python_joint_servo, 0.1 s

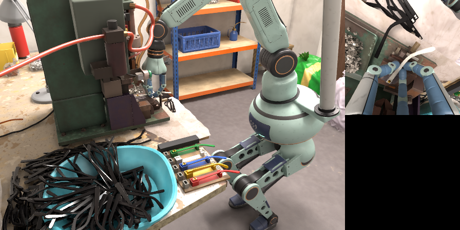R joints 14 11 100 7 48 -107, 498 -104 82, 14 0 -99, 1 100 0, 8, tips 0 -16 148, 9 6 147, -8 5 146. Torso joints 50. Base. Camera 848 926 593, -34 -80 -49, -92 40 -3
arm.servo_j([0.238, 0.191, 1.747, 0.121, 0.841, -1.865])
arm.gripper.move(0.008)
arm.move_thumb(0.000, -0.016, 0.148)
arm.move_index(0.009, 0.006, 0.147)
arm.move_middle(-0.008, 0.005, 0.146)
torso.move(0.050)
base.move(0.000, 0.000, 0.000)

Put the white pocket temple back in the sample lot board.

arm.servo_j([0.238, 0.191, 1.746, 0.121, 0.843, -1.865])
arm.gripper.move(0.005)
arm.move_thumb(0.000, -0.014, 0.147)
arm.move_index(0.009, 0.003, 0.146)
arm.move_middle(-0.009, 0.003, 0.146)
